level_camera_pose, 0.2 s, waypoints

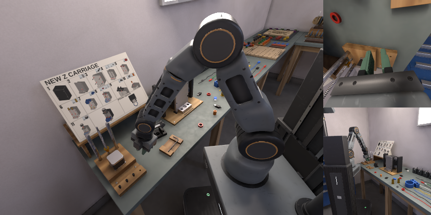R -129 548 429, -24 97 11, 80 26 -54, 20. Base. Camera 637, -5 61 79, 100 8 0
R468637357476597511580526446020 B500500500

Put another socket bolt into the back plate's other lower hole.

R462640345488599504583512445020
